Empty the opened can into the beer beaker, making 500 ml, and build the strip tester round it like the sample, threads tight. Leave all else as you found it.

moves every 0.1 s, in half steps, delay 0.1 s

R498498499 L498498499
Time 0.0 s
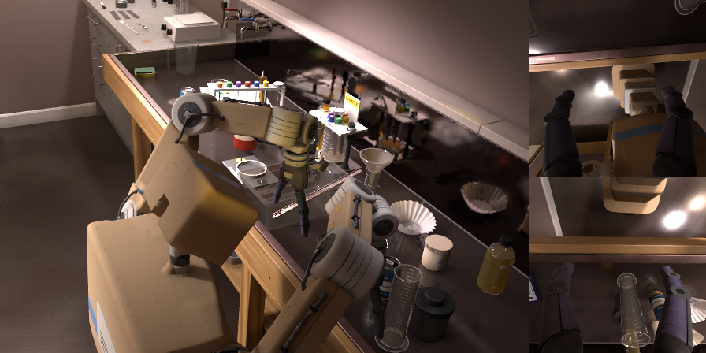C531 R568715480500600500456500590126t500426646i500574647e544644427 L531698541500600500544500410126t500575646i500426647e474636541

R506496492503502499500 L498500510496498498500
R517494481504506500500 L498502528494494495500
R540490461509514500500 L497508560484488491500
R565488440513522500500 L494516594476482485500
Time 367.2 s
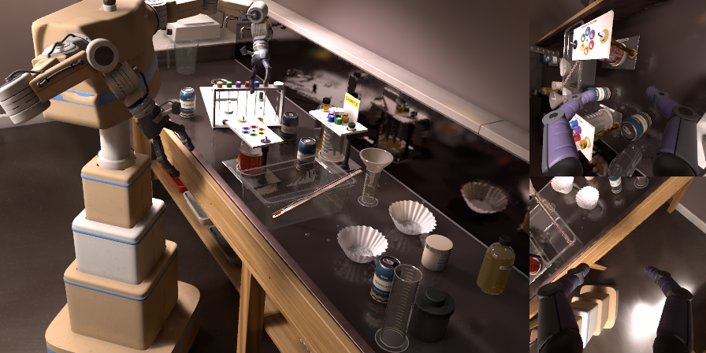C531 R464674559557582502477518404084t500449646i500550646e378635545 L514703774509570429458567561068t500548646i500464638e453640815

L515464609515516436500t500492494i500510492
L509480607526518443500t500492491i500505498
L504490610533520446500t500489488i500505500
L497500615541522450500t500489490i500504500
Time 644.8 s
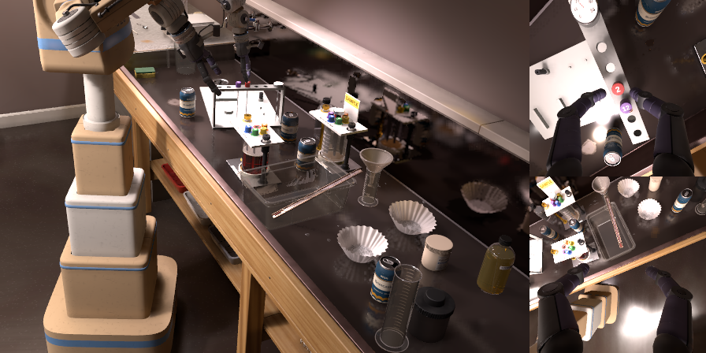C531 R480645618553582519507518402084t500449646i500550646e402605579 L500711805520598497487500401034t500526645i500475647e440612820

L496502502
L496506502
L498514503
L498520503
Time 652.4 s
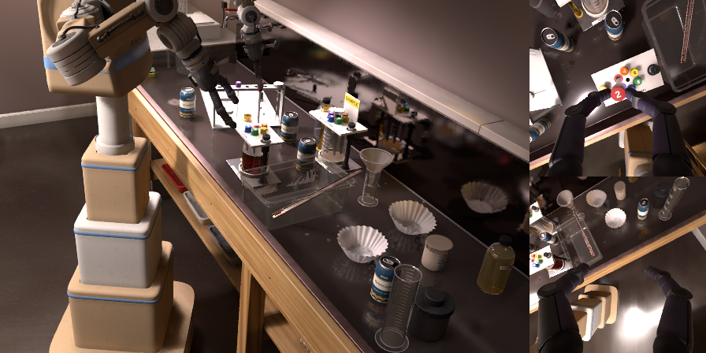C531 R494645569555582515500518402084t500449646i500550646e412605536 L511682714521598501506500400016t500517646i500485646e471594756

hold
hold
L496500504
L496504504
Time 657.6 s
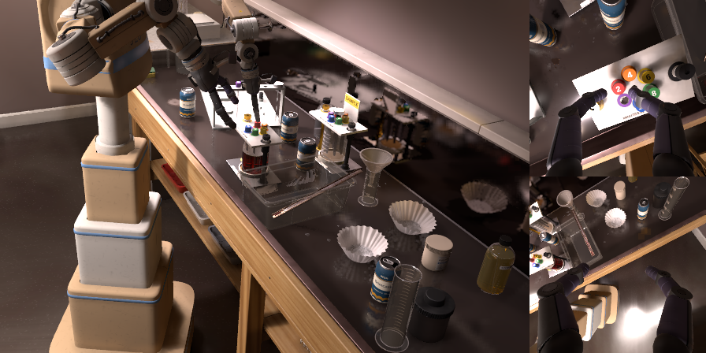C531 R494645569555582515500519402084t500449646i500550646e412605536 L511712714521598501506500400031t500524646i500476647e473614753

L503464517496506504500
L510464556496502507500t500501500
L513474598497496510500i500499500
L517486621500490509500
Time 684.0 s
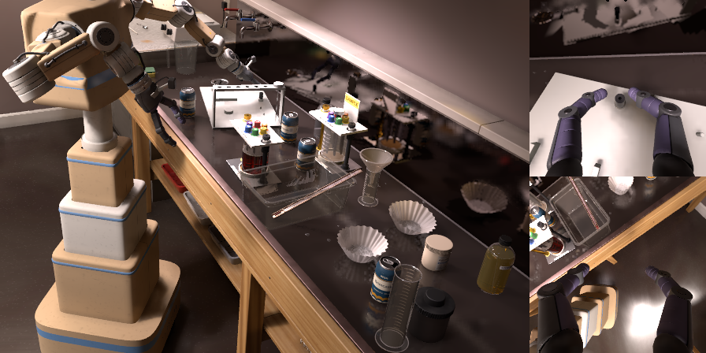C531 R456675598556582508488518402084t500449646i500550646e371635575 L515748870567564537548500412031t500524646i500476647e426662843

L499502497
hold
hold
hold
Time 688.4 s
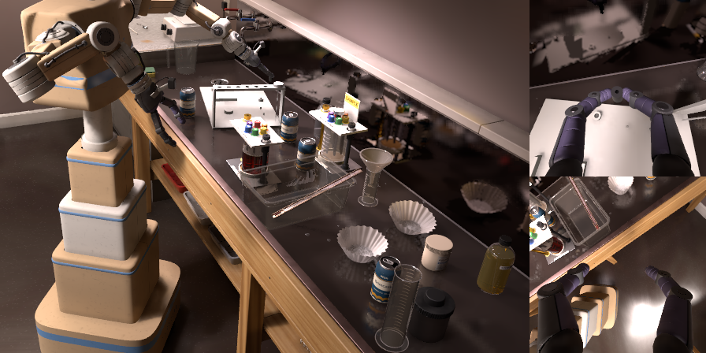C531 R456675598556582508488518402084t500449646i500550646e371635575 L525723853573564524532500405011t500513646i500485646e425652847

L522408414501528498500
L517420406499528497500
L511434393498528499500
L505458385499528502500
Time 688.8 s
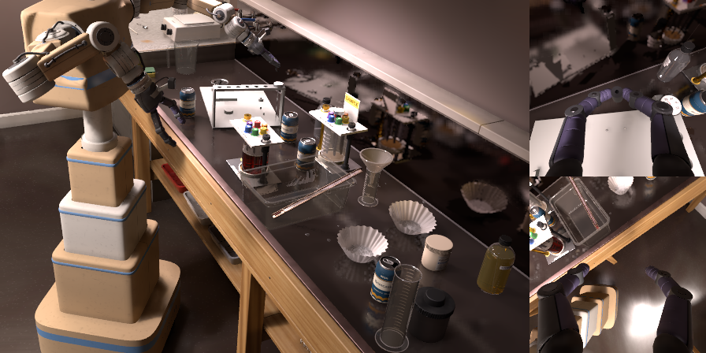C531 R456675598556582508488518402084t500449646i500550646e371635575 L530705834577563509512500401011t500513646i500485646e425645847

L501478377501526503500
L497494373501526503500e540492472
L493500372499526502500
L490502373497524501500
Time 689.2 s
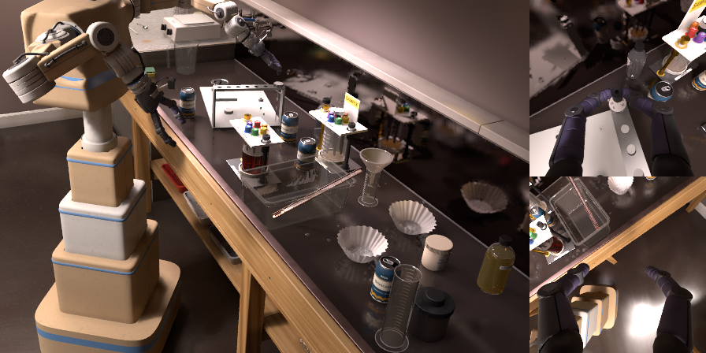C531 R456675598556582508488518402084t500449646i500550646e371635575 L530702807576564495493501400011t500513646i500485646e430644843

L489500377498522499500
L486500372500524500500
L484498373500524500500
L479498374500524500500
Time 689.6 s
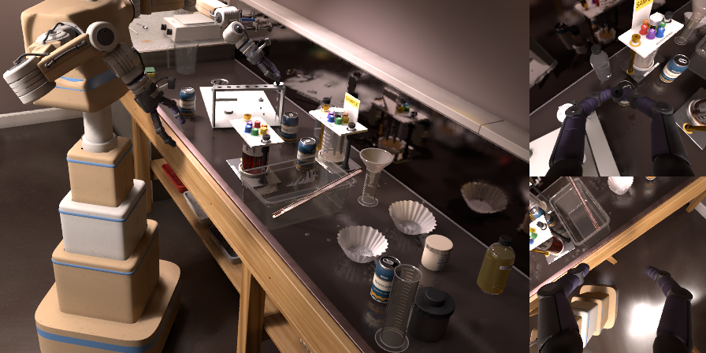C531 R456675598556582508488518402084t500449646i500550646e371636575 L528702777574564480474500403011t500513646i500485646e441644833

L477498375498522499500
L477496379498520499500
L472494375498522499500
L469494378500520500500
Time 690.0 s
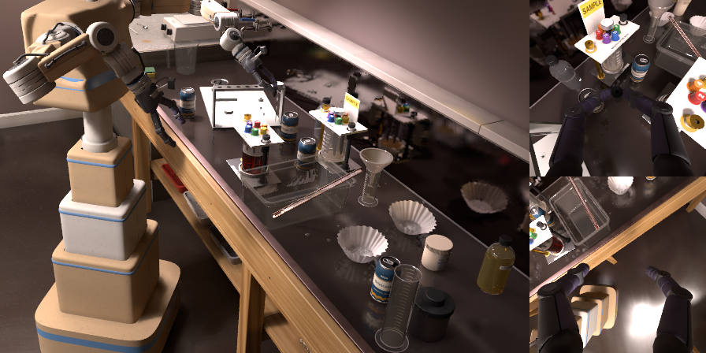C531 R456675598556582508488518403084t500449646i500550646e371636575 L524702753571564470461500408011t500513646i500485646e447645825

L467496378500520500500
L465496383500520500500
L460498381500518500500
L458502387498516499500
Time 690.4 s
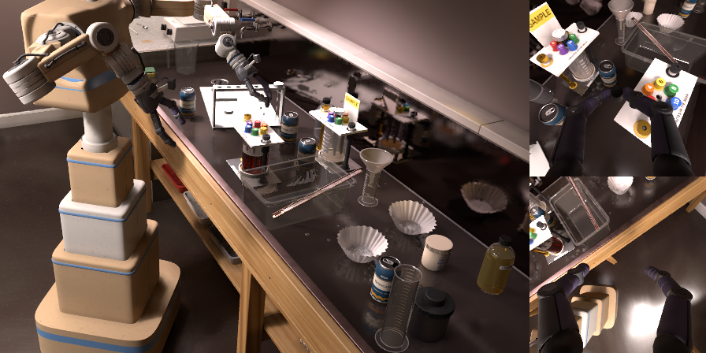C531 R456675597556582508488518403084t500449646i500550646e371636575 L517702727566564460448500415011t500513646i500485646e454645810

L459506396498514499500
L467514420500512500500
L483522464
L493522495
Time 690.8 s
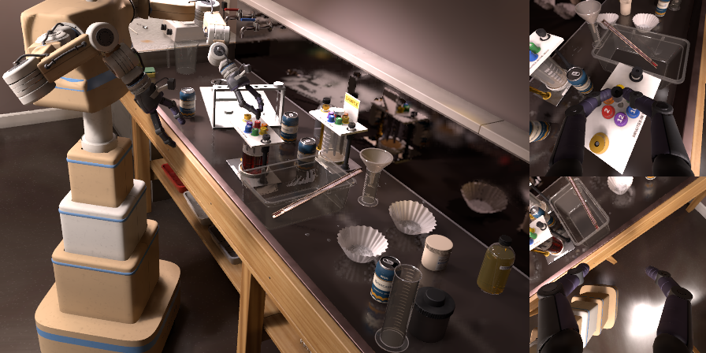C531 R456675597556582508488519403084t500449646i500550646e371636575 L510706706562565455441500420011t500513646i500485646e458648793

L499514504498500499500
L499506504
hold
hold
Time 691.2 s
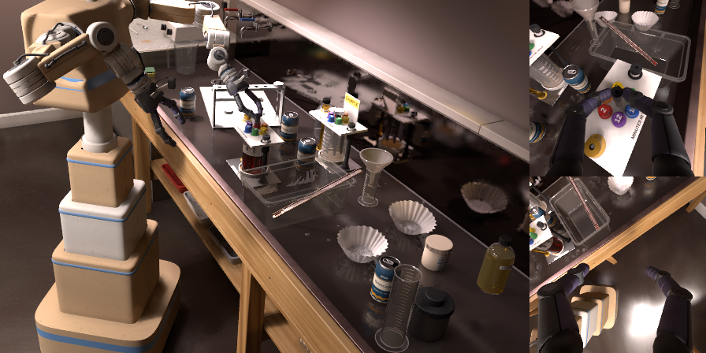C531 R456675598556582508488518402084t500449646i500550646e371636575 L510708706562564454441500420011t500513646i500485646e458649793

L497498503
hold
L499500504
L499502504
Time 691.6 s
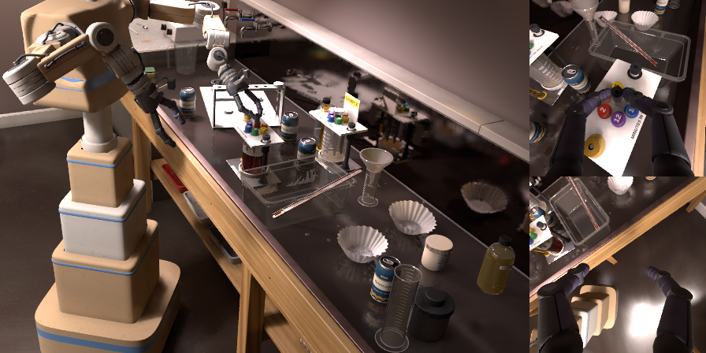C531 R456675597556582508488519403084t500449646i500550646e371636575 L510708706562564454440500420011t500513646i500485646e458650793

L497506503
L497512503
L497516503
L497516503
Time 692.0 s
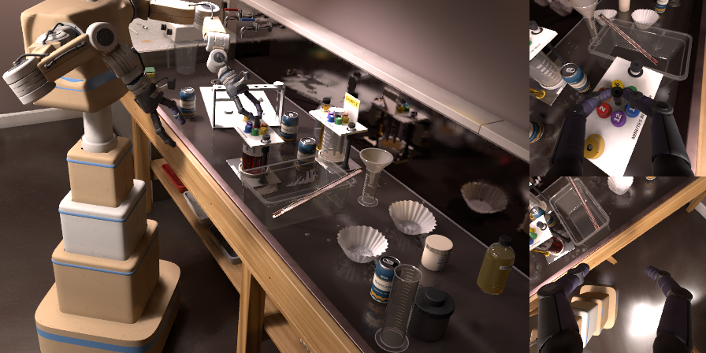C531 R456675597556582508488519403084t500449646i500550646e371636575 L509711706562564454441500420011t500513646i500485646e457651793

L497512503
L497508503
L497506503
hold
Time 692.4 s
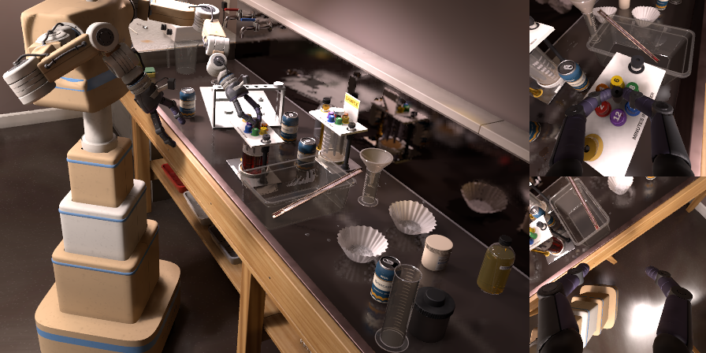C531 R456675597556582508488518403084t500449646i500550646e371636575 L509714707562564454441500420011t500513646i500485646e457653793

L497500503
hold
hold
L499498502
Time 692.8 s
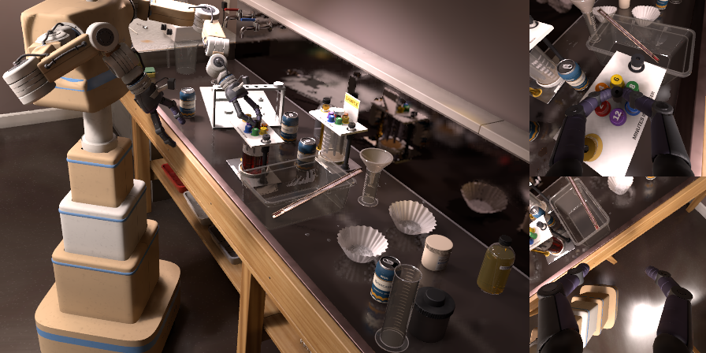C531 R456675597556582508488519403084t500449646i500550646e371636575 L509714707562564454441500420011t500513646i500485646e457653793

hold
hold
hold
L497496503
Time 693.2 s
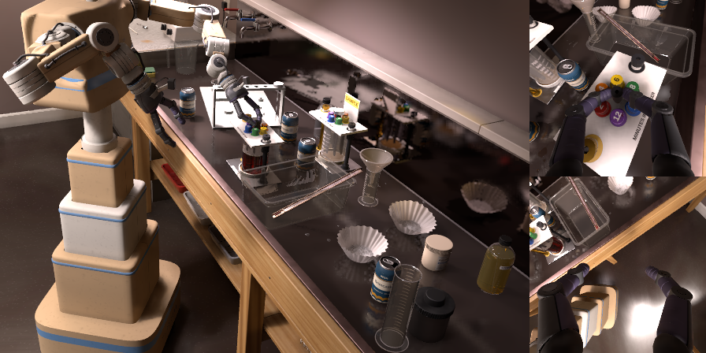C531 R456675597556582508488519403084t500449646i500550646e371636575 L509714707562564454441500420011t500513646i500485646e457653793

L496496505
L498496506
L498498506
hold
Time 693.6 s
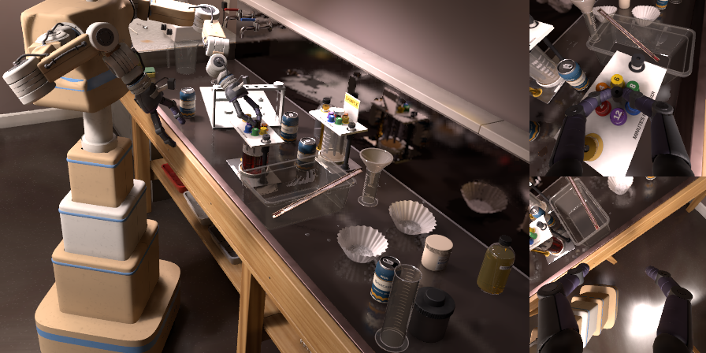C531 R456675597556582508488518403084t500449646i500550646e371636575 L509714707562564454440500420011t500513646i500485646e457653794

hold
hold
L499498502
L499500502
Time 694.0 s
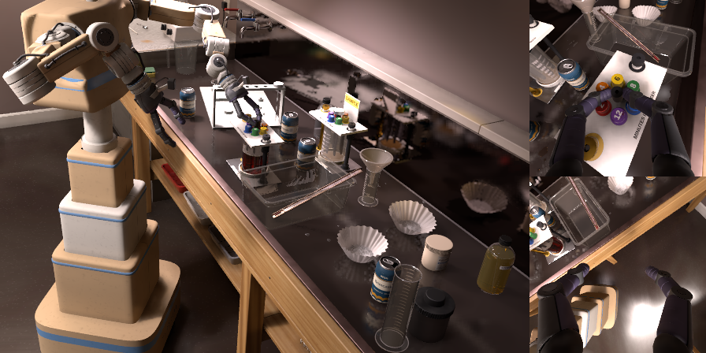C531 R456675597556582508488519403084t500449646i500550646e371636575 L509715707562564454440500420011t500513646i500485646e457653794

L497504501
L497504501
L497506503
L497508503
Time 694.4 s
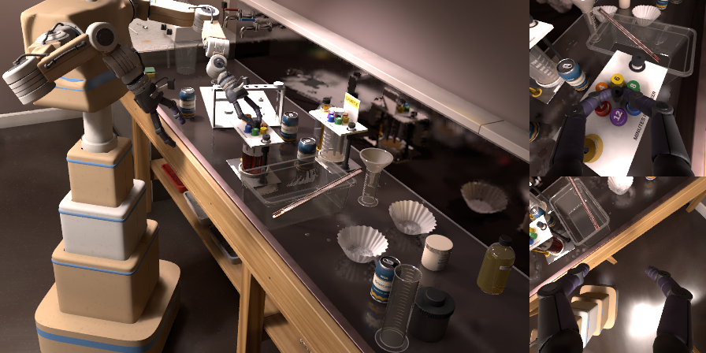C531 R456675597556582508488519403084t500449646i500550646e371636575 L509715707562564454441500420011t500513646i500486646e457654794

L499510504
L499510504
hold
hold
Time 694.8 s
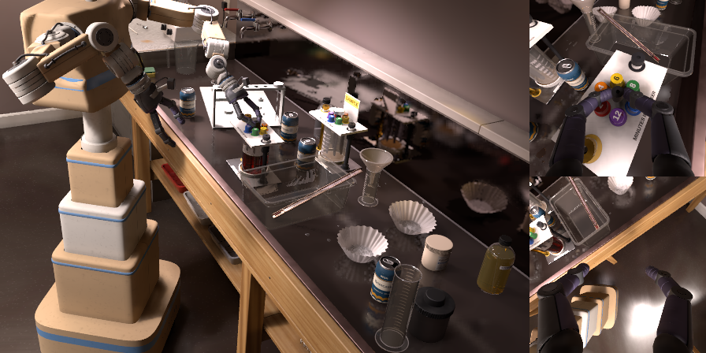C531 R456675597556582508488519403084t500449646i500550646e371636575 L509716707562563454441500420011t500514646i500486646e457654794

hold
L499506504
L499504504
L499498504
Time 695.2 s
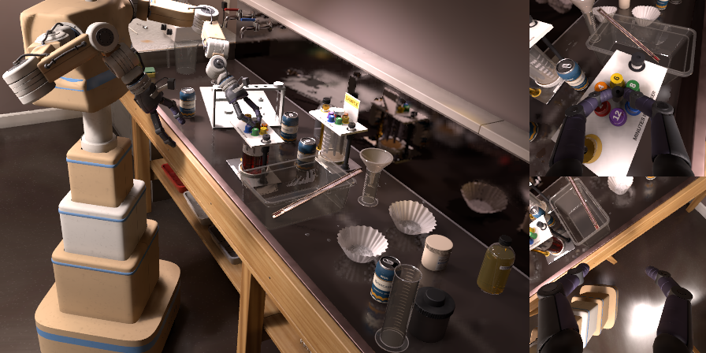C531 R456675597556582508488518403084t500449646i500550646e371636575 L509716707562564454440500420011t500514646i500486646e457654794

L499494504
L499492504
L497492503
hold
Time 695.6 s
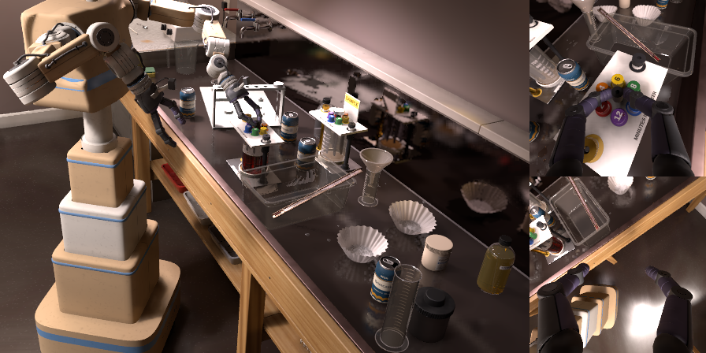C531 R456675597556582508488518403084t500449646i500550646e371636575 L510715707562564454440500420011t500514646i500486646e457653794

hold
hold
hold
L497498501
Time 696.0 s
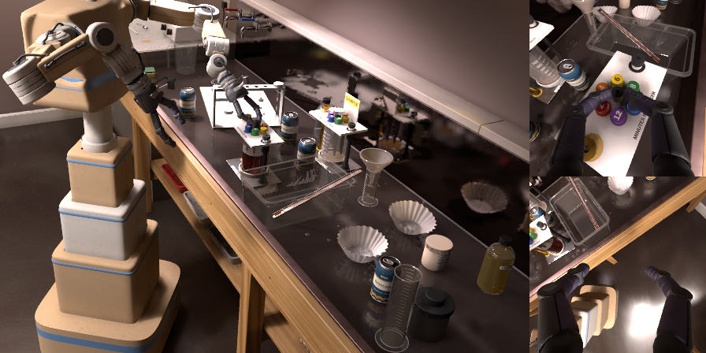C531 R456675597556582508488519403084t500449646i500550646e371636575 L509714707562564454441500420011t500514646i500486646e457653794

L496498501
hold
hold
hold
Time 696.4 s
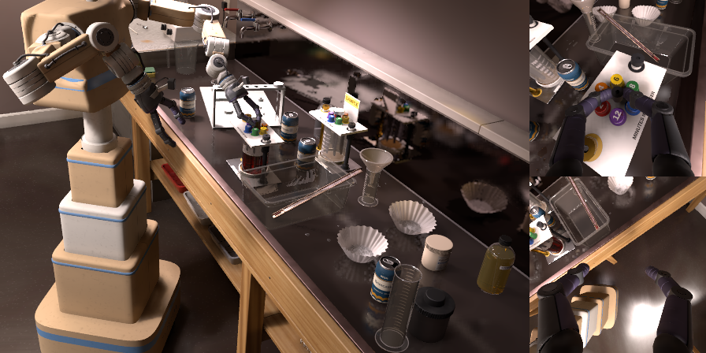C531 R456675597556582508488519403084t500449646i500550646e371636575 L509715707562564454441500420011t500514646i500486646e457653793

L497498501
hold
L497500501
hold
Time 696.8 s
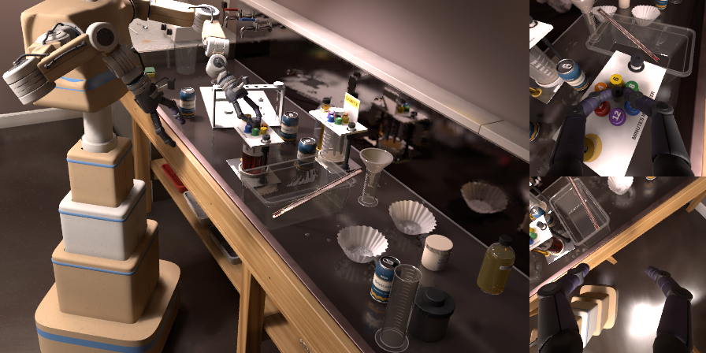C531 R456675597556582508488518403084t500449646i500550646e371636575 L509715706562564454441500420011t500514646i500486646e457653793

L497502503
L497502503
L497502503
hold
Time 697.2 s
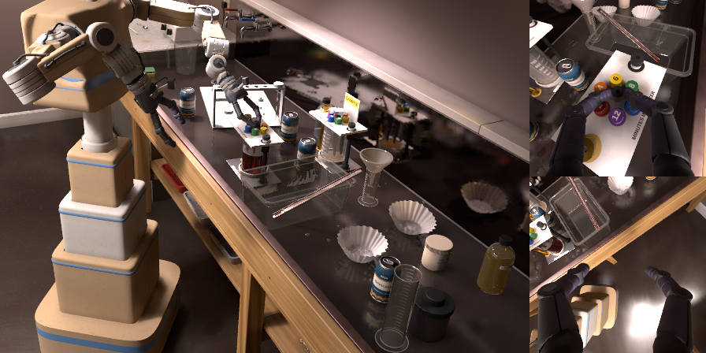C531 R456675597556582508488518403084t500449646i500550646e371636575 L509715706562564454441500420011t500514646i500486646e457654793

hold
hold
hold
hold
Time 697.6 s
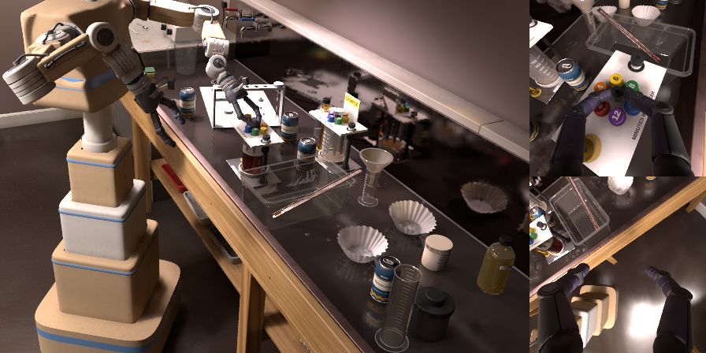C531 R456675597556582508488519403084t500449646i500550646e371636575 L509715706562564454441500420011t500514646i500486646e457654793

hold
hold
L497500503
L497496503
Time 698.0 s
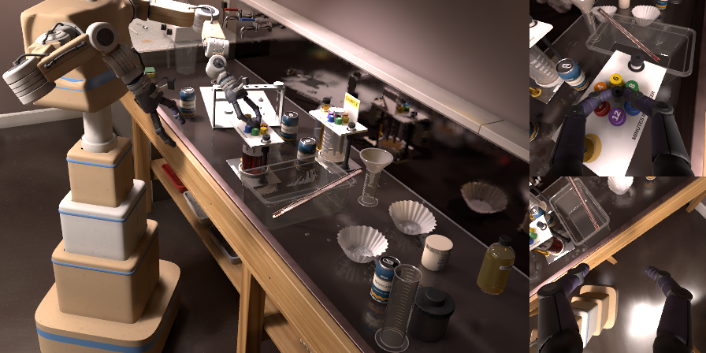C531 R456675597556582508488518403084t500449646i500550646e371636575 L509715706562564454441500420011t500514646i500486646e457654793

hold
L499498504
hold
L499498504
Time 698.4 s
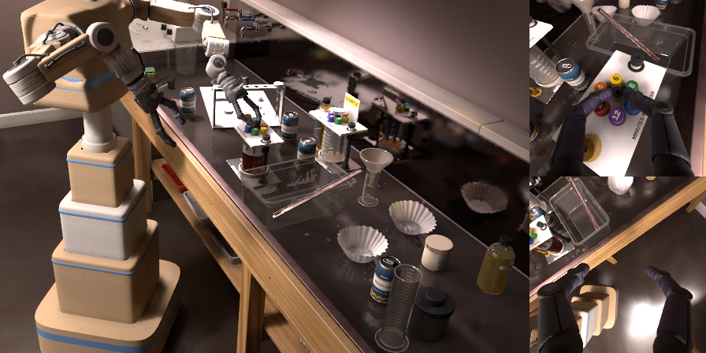C531 R456675597556582508488519403084t500449646i500550646e371636575 L509715707562564454440500420011t500514646i500486646e457654793

hold
L499500502
L499502502
hold
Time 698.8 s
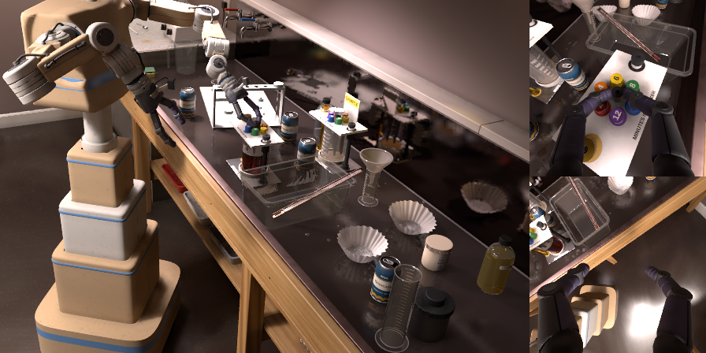C531 R456675597556582508488518403084t500449646i500550646e371636575 L509715707562564454441500420011t500514646i500486646e457654793

L497498503
hold
hold
Lt500488495i500514495
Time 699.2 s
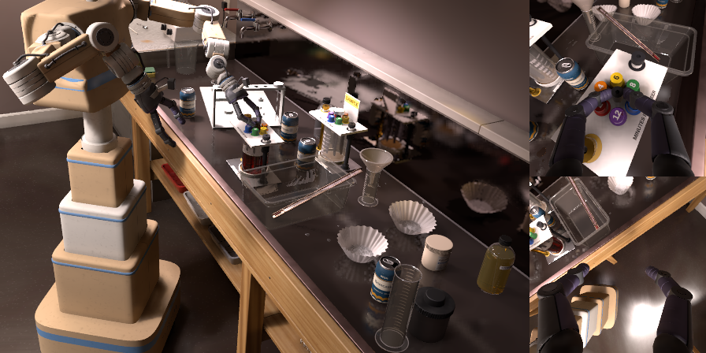C531 R456675597556582508488518403084t500449646i500550646e371636575 L509716707562564454440500420011t500514646i500486646e457654793

hold
L497498501
L497500501
L499502504i500516493
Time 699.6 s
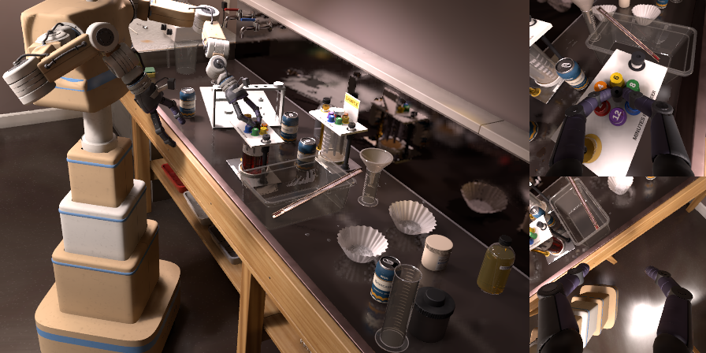C531 R456675597556582508488519403084t500449646i500550646e371636575 L509716706562564454440500420011t500513646i500485647e457654793

L499502504
L499502504
hold
L497500503
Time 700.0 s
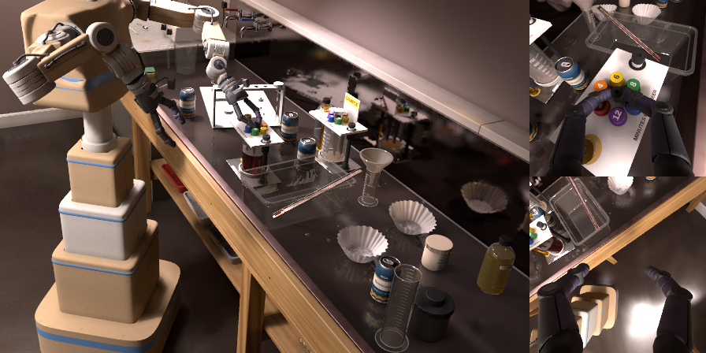C531 R456675597556582508488518403084t500449646i500550646e371636575 L509717707562564454441500420011t500513646i500485646e457654793

hold
hold
hold
hold
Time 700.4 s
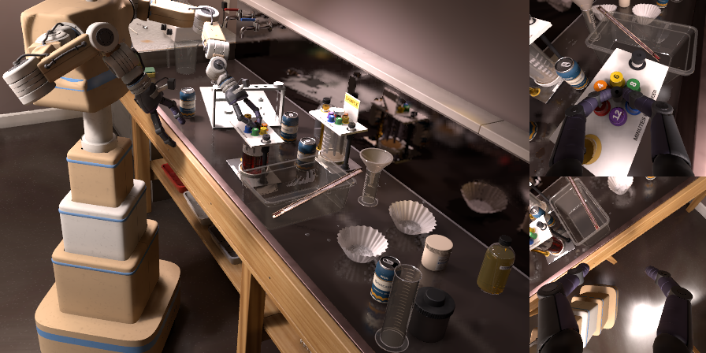C531 R456675597556582508488519403084t500449646i500550646e371636575 L509717707562564454441500420011t500513646i500485646e457654793

Lt500495498i500508497
Lt500499500i500501500
Lt500502500i500498500
Lt500504500i500496500
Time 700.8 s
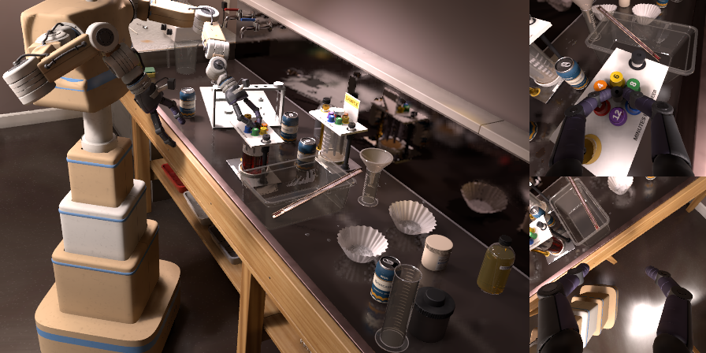C531 R456675597556582508488519403084t500449646i500550646e371636575 L509717707562564454440500420013t500514646i500485647e457654793

Li500496500
Lt500503500
Lt500503500i500496500
Lt500503500i500495500
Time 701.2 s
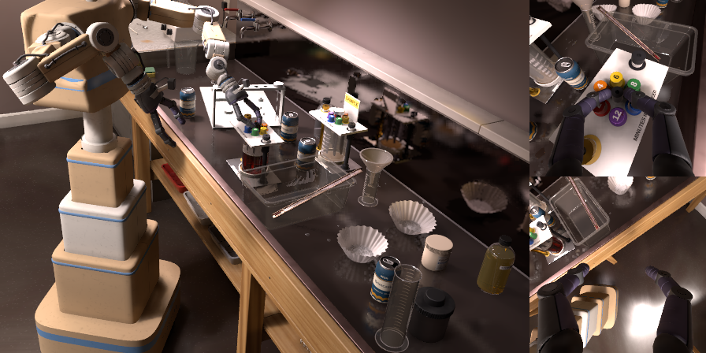C531 R456675597556582508488519403084t500449646i500550646e371636575 L509717707562564454441500420017t500517645i500483646e457654793

Li500495501
Lt500503500i500495501
L497492503t500503501i500495502
L497480503t500503501i500495501
